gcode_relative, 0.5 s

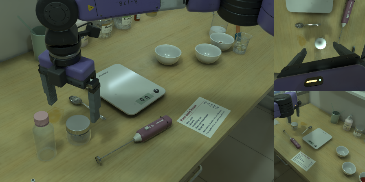R 661 532 856, 8 -4 -100, -50 -87 0, 110. Camera 98 449 1335, 79 -9 -60, -6 -100 7

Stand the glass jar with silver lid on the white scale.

G91 G1 X1.0 Y-5.6 Z-25.4
